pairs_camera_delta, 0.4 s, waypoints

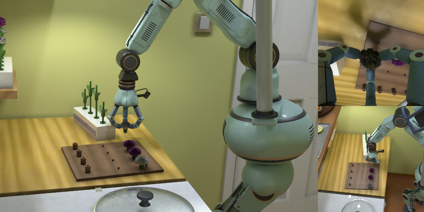R -124 78 1743, -6 95 29, 9 30 -95, 37, tips 0 -30 133, 22 12 131, -22 12 132. Base. Camera 661, 6 -96 -29

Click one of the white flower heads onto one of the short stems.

position x=-12 y=-89 z=+21 rotation rx=+0.0 ry=+0.0 rz=-0.2 grip=-16 thumb thumb_x=+0 thumb_y=+6 thumb_z=-3 index index_x=-10 index_y=-5 index_z=-5 middle middle_x=+10 middle_y=-5 middle_z=-5 | base forward=+0 left=+0 turn_left=+0.0
